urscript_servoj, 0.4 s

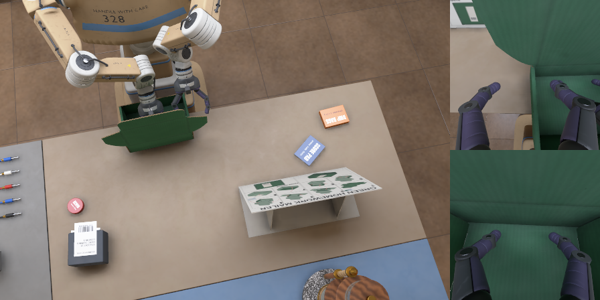R joints 83 -16 -119 87 -71 -47 -75, 418 -5 34, 64 4 -76, 5 -100 -1, 84, tips 0 -50 146, 0 50 146. L joints 109 -10 -132 127 -76 -39 -36, 392 141 115, 65 3 -76, 5 -100 0, 87, tips 0 52 146, 0 -52 146. Torso joints 481. Base. Camera 1040 119 1545, -32 7 -94, 20 98 1
servoj([1.4413, -0.2771, -2.0850, 1.5120, -1.2435, -0.8139, -1.3167]) # right
rq_move(86) # right
set_thumb([0.000, -0.050, 0.146]) # right
set_index([0.000, 0.050, 0.146]) # right
servoj([1.8959, -0.1791, -2.3046, 2.2245, -1.3227, -0.6884, -0.6336]) # left
rq_move(79) # left
set_thumb([0.000, 0.052, 0.146]) # left
set_index([0.000, -0.052, 0.146]) # left
set_torso([0.481])
set_base([0.000, 0.000, 0.0000])

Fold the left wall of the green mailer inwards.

servoj([1.4044, -0.2347, -2.0194, 1.3727, -1.1084, -0.8379, -1.5934]) # right
rq_move(85) # right
set_thumb([0.000, -0.051, 0.146]) # right
servoj([1.9509, 0.3659, -2.2368, 2.3172, -1.1391, -0.6788, -1.2566]) # left
rq_move(77) # left
set_base([0.000, 0.000, -0.0001])
